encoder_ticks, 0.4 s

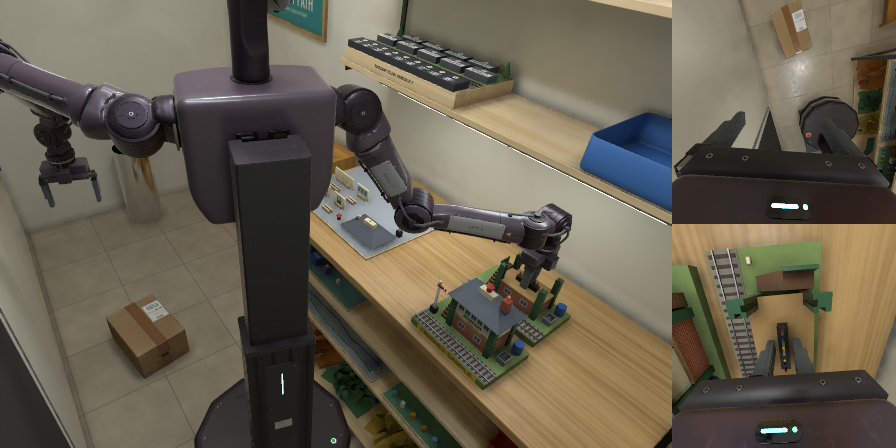R joints -14 28 124 63 -43 -95 -96, -125 -699 86, 0 1 -100, 32 -95 -1, 24. L joints -49 121 12 95 -48 17 119, 436 461 174, 0 0 -100, 0 -100 0, 110. Torso joints 860. Base. Camera -838 134 941, 76 -28 -59, -31 -95 5
1894,2363,3461,2764,1557,966,958,24,1494,3428,2189,3130,1501,2239,3397,110,860,0,0,2048

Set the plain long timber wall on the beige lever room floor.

1957,2375,3484,2867,1545,867,972,24,1493,3429,2190,3129,1502,2240,3397,110,860,0,0,2048
